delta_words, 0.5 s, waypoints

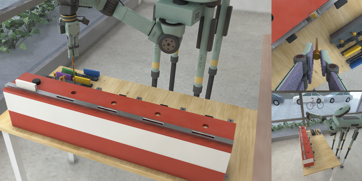R -258 604 1166, -1 100 1, -56 -1 83, 12. Base. Camera 1679, 1 56 83, 100 -2 0

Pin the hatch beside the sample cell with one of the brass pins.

R right 119 up 23 near 107 ccw 35 tipright 1 close 12 B500500500
